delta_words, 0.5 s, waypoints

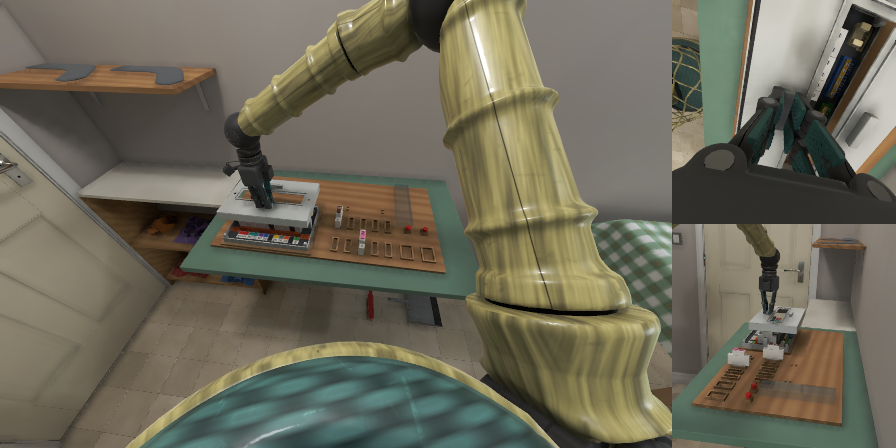R -233 473 559, 0 100 0, 15 0 99, 12. Base. Head -12 46. Camera 627, 0 72 70, 100 0 0

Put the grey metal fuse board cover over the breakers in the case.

R left 4 down 31 near 30 tipaway 0 close 12 B500500500
